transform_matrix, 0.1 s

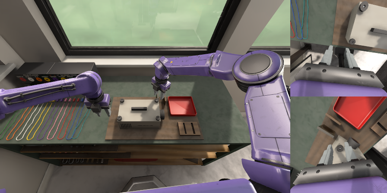R 579 -137 157, 0 0 -100, -78 -62 0, 38. L 455 161 204, 0 -1 -100, -11 -99 1, 38. Base. Head -6 52. Camera 126 -7 727, 62 -6 -78, -10 -100 0
right matrix: 0.621 -0.784 -0.002 0.579 -0.784 -0.621 0.002 -0.137 -0.002 0.000 -1.000 0.157; gripper: 0.038
left matrix: 0.994 -0.111 0.001 0.455 -0.111 -0.994 -0.008 0.161 0.002 0.008 -1.000 0.204; gripper: 0.038
base: 0.000 0.000 0.000
head: -0.100 0.900

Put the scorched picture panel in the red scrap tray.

right matrix: 0.759 -0.651 -0.002 0.587 -0.651 -0.759 0.001 -0.145 -0.002 0.000 -1.000 0.157
left matrix: 0.994 -0.112 -0.004 0.448 -0.112 -0.994 -0.003 0.203 -0.004 0.003 -1.000 0.217
